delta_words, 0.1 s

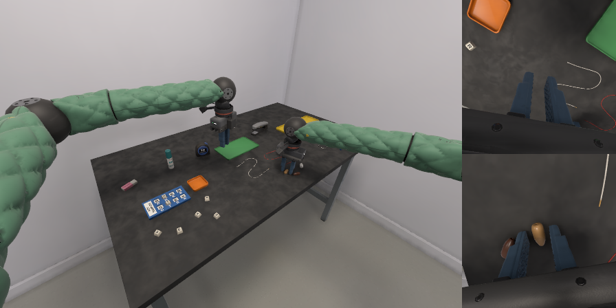R 254 549 684, 1 100 0, -81 1 59, 28. L -27 399 670, 0 100 -1, 56 1 83, 16. Camera 1386, 0 56 83, 100 0 0

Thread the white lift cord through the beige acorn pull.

R down 5 L right 0
